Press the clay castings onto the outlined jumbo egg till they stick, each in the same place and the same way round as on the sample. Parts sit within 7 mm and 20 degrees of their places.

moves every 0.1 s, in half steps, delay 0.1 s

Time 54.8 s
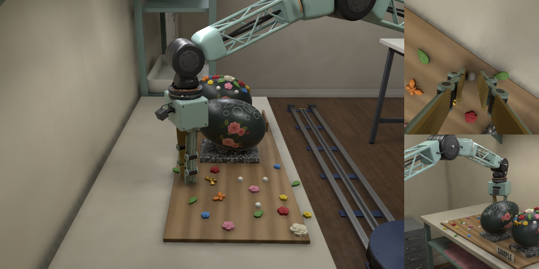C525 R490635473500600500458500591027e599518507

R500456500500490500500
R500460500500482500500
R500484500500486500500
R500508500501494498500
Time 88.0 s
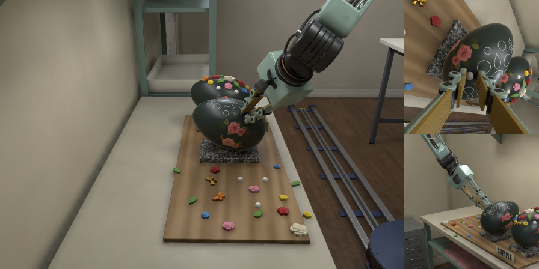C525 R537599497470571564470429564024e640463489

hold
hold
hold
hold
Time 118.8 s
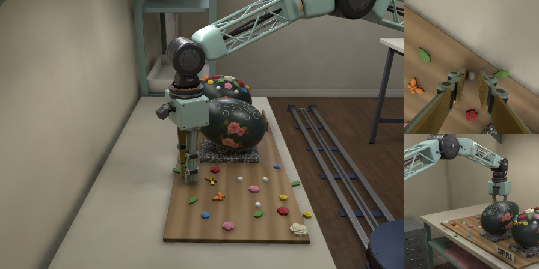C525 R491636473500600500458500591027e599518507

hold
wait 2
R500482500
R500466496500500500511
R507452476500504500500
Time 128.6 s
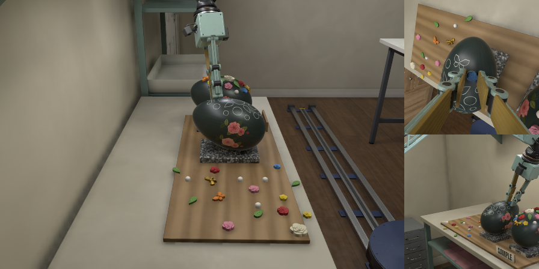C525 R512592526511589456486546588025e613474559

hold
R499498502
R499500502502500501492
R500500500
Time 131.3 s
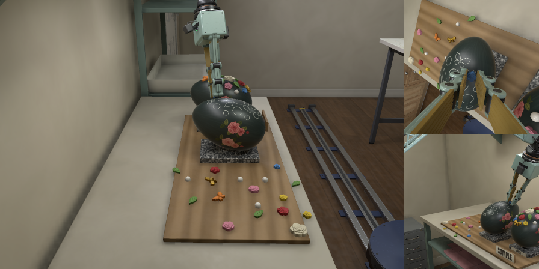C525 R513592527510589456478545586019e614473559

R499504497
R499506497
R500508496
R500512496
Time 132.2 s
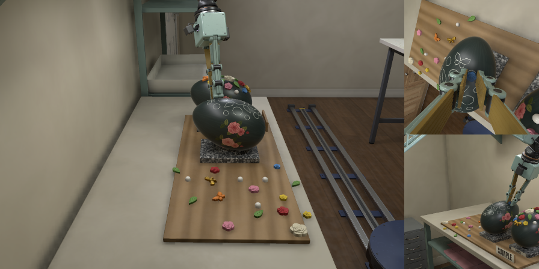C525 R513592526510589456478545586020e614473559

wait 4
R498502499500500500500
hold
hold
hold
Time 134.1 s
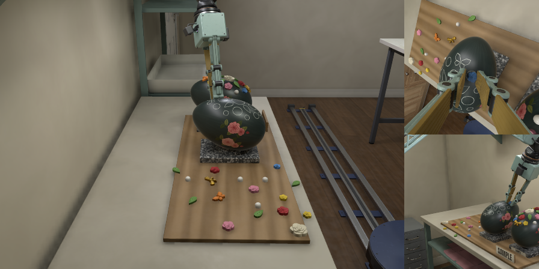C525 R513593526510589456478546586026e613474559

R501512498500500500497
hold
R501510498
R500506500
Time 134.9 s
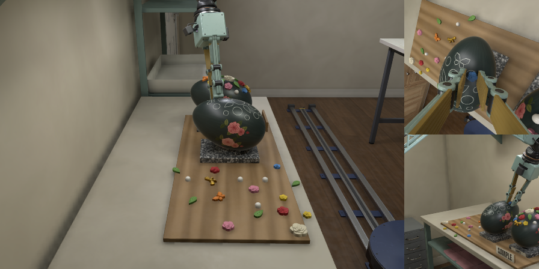C525 R513592527511589456478546586025e613474560

hold
hold
hold
hold
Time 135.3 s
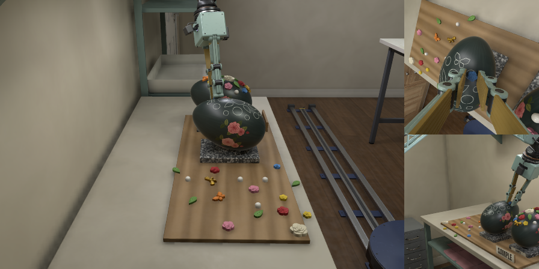C525 R513592527511589456478546586025e614473560

hold
R500500500502500501492
hold
R501500498500500500500
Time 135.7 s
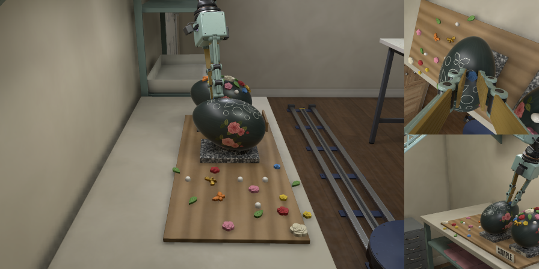C525 R513592527510589456478545587021e614473559

R498500499
hold
R499498502500500500494
R500494504
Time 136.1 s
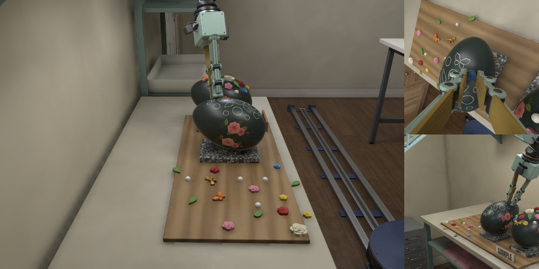C525 R512592527510589456478545587020e614473559

R499488506
R498484508500500500490
R499486506
R500490504
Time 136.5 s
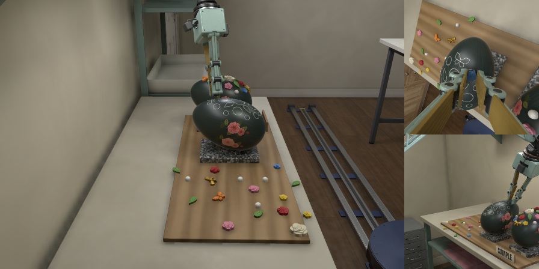C525 R512589528510589456478545587020e614472560

hold
hold
hold
R502508497498482508500
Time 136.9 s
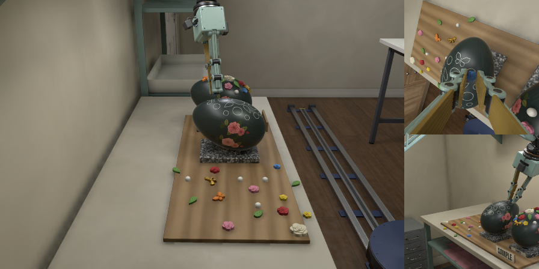C525 R512588529510589456478545586020e614472560

R503514495496468514500
R502516492498478511500
R501512494
R500508496
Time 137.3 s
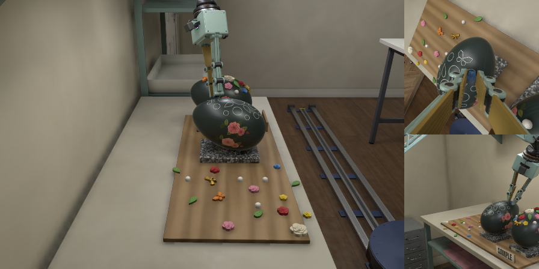C525 R513591527511589456462544581020e614473560

R501506498500500500500
R501504498
R501504498
R499504497
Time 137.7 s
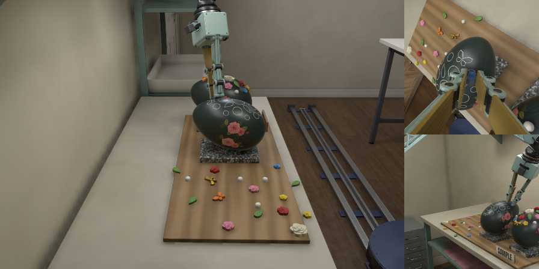C525 R513592527511589456462544581020e614473559

R500506496
R500508496
R500510496
R501512494
R501514494
hold
R502516492
hold
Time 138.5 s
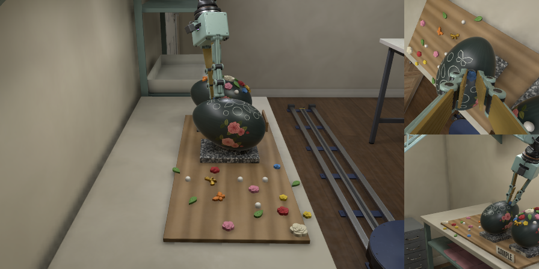C525 R513592527510589456462544581020e614473559

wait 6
R501512494
R500508496
R500506496
R499504497
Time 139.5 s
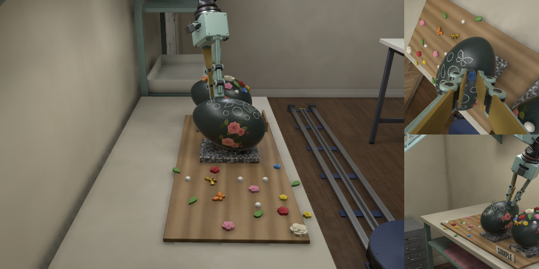C525 R513592527511589457462544581020e614473559

R499502497
R498500499
hold
R500498500
hold
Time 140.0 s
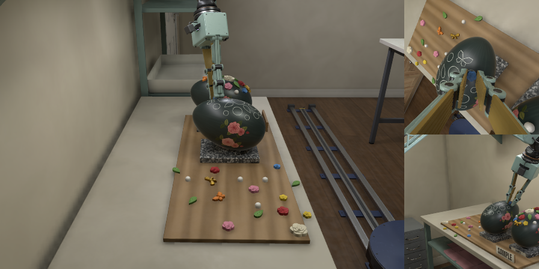C525 R513592527511589456462544581020e614473559

hold
hold
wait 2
R500498500
hold
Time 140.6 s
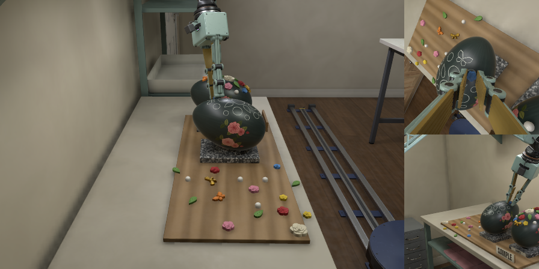C525 R513592527511589456462544581020e614473559

hold
hold
R498502499
R499504497500500500510
R501504498500500500503
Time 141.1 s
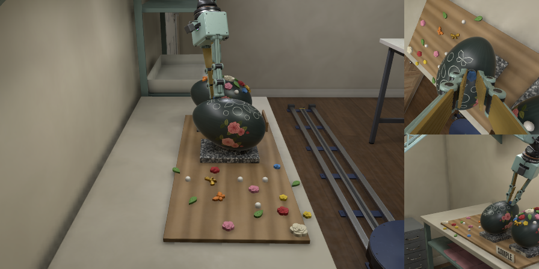C525 R513592527511589456462544581020e614473559

hold
hold
hold
R499498502
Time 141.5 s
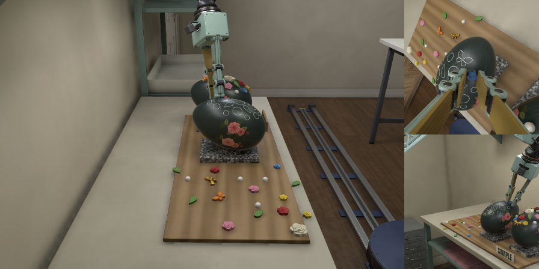C525 R513592527511589456462544581023e614473559

R499496502
R499494502
R499496502
hold
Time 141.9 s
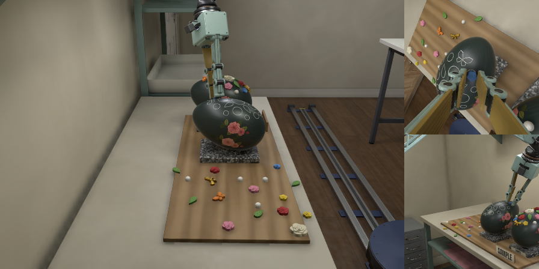C525 R513591527511589456462544581023e614473559

hold
R502500501500500500486
hold
R500500500
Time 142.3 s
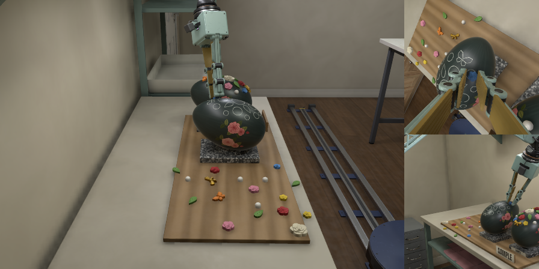C525 R513591527511589456462544581019e614473560

hold
hold
hold
hold
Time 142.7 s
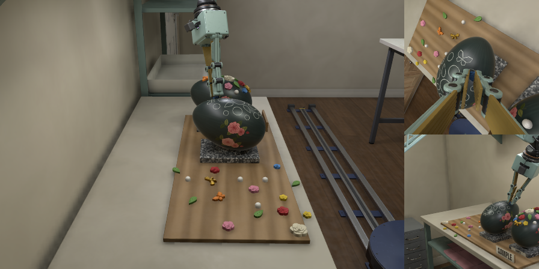C525 R513591528510589457462544581010e614473560

hold
R499506497
R500508496
R500510496
R501512494
R501514494
R501518491
R501520491
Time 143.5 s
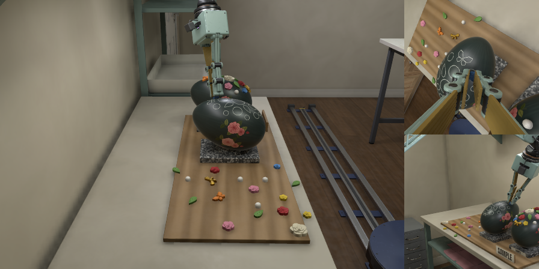C525 R513591528510589456462544581010e614473560

R502522489
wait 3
R502524489
R503526488
R503528488
R504530486498498499500
hold
hold
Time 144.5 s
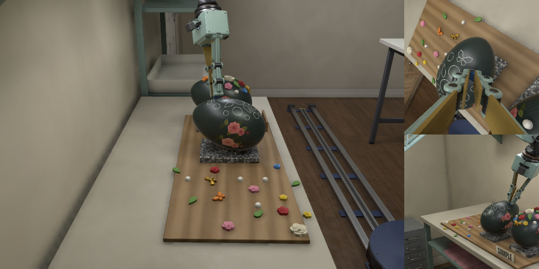C525 R513591528510589456462544581010e614473560

hold
R502530485
hold
hold
R503526488
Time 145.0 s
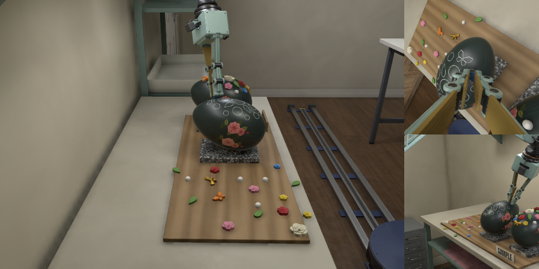C525 R513591528510589456462544581011e614473560

R502520489
R501516491
R501510494
R500508496
R499504497
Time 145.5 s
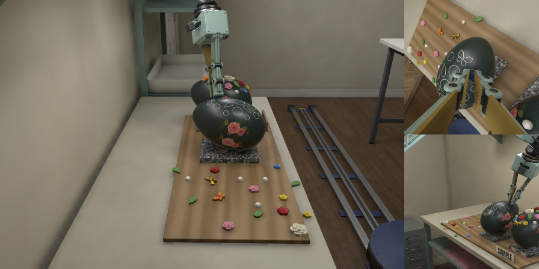C525 R513591527510589456462544581010e614473560

hold
R499502497500500500508
hold
hold
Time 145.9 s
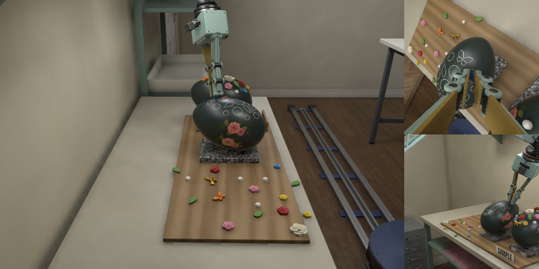C525 R513591527511589457462544581012e614473559

hold
hold
hold
hold
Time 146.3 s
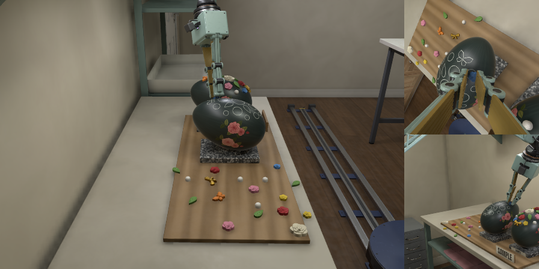C525 R513591527511589456462544581018e614473560

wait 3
R500502500
R501504498
hold
R502506497500500500504
hold
R500506496498500499508
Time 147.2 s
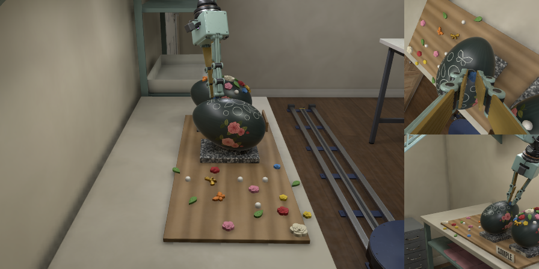C525 R513591528510589456462544581018e614473560

hold
hold
R501504498500500500500
hold
hold
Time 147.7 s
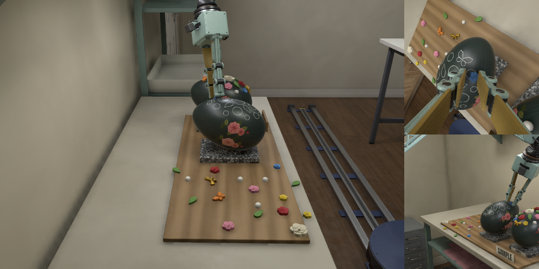C525 R513591527510589456462544581026e614473560

R500506496
R500506496500500500504
hold
R502506497498500499507
hold
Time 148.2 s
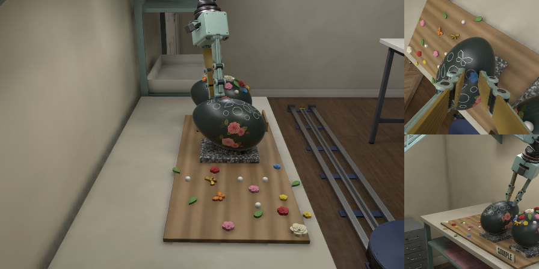C525 R513592527510589456462544581033e614473559

R499500502500500500500
hold
hold
hold
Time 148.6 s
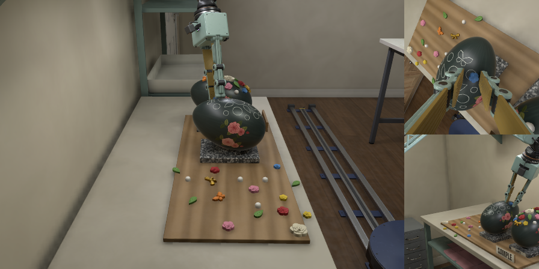C525 R513592527510589456462544581035e614473559

hold
hold
R501498498
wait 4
R501500498
hold
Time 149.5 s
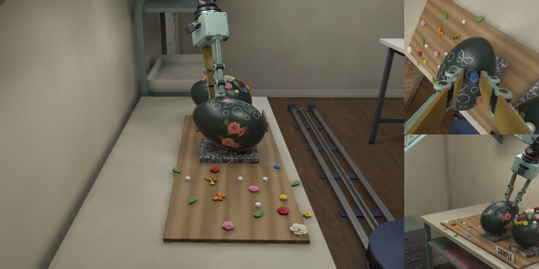C525 R513592527510589456462544581035e614473559

hold
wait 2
R501498498
hold
hold
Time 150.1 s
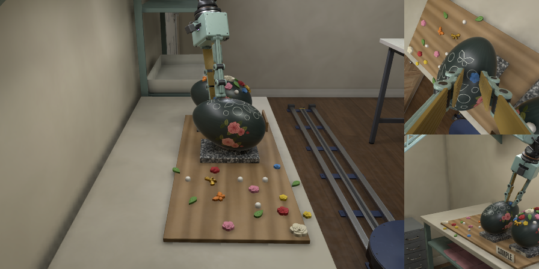C525 R513592526510589456462544581035e614473559

hold
hold
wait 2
R499502502
R498502503
